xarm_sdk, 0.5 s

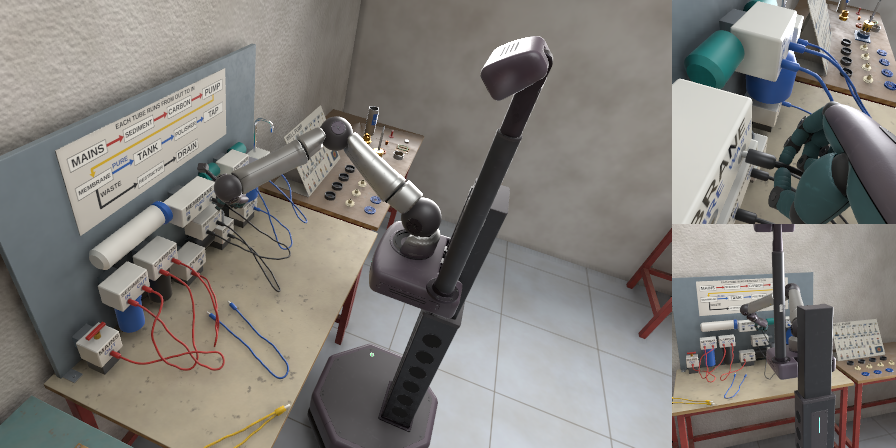R 684 70 276, 45 -3 -89, -8 -100 0, 0, tips 17 36 107, 19 54 109, 6 43 74, -10 40 66, -21 39 60. Base. Camera 44 1063 1161, 19 -76 -62, -93 -35 14
arm.set_servo_cartesian([684.0, 70.2, 276.0, 180.0, -26.8, -4.4])
arm.set_gripper_position(0)
arm.move_thumb(17.2, 36.1, 107.3)
arm.move_index(19.0, 54.2, 109.1)
arm.move_middle(6.1, 43.5, 73.9)
arm.move_ring(-9.8, 40.4, 66.3)
arm.move_little(-20.9, 38.8, 59.8)
base.move(0.0, 0.0, 0.0)

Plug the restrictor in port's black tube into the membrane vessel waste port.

arm.set_servo_cartesian([698.6, 69.7, 275.7, 180.5, -27.1, -5.4])
arm.move_thumb(23.0, 67.9, 81.0)
arm.move_index(26.7, 25.2, 81.0)
arm.move_middle(6.1, 43.5, 71.5)
arm.move_ring(-9.8, 40.4, 63.3)
arm.move_little(-20.9, 38.8, 57.3)
base.move(-0.3, 0.0, 0.0)
